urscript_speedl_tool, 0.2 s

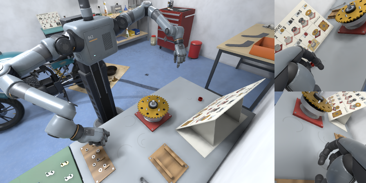R -220 591 312, 0 100 0, 98 0 20, 10, tips 18 27 107, 25 64 108, 6 44 75, -13 40 66. L 271 485 855, 0 100 0, -18 0 98, 36, tips 17 -10 124, 27 -82 125, 6 -44 75, -13 -40 67. Base. Camera 668, -4 66 75, 100 6 0

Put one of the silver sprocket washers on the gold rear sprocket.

speedl(in_tool([-0.050, -0.082, 0.125, 0.00, -0.02, -0.60]), a=5) # right
rq_move(227) # right
set_thumb([0.000, 0.000, 0.000]) # right
set_index([0.000, 0.000, 0.000]) # right
set_middle([0.000, 0.000, 0.000]) # right
set_ring([0.000, 0.000, 0.000]) # right
speedl(in_tool([0.000, 0.000, 0.000, 0.00, 0.00, 0.00]), a=5) # left
rq_move(161) # left
set_thumb([0.000, 0.000, 0.000]) # left
set_index([0.000, 0.000, 0.000]) # left
set_middle([0.000, 0.000, 0.000]) # left
set_ring([0.000, 0.000, 0.000]) # left
set_base([0.000, 0.000, 0.00])
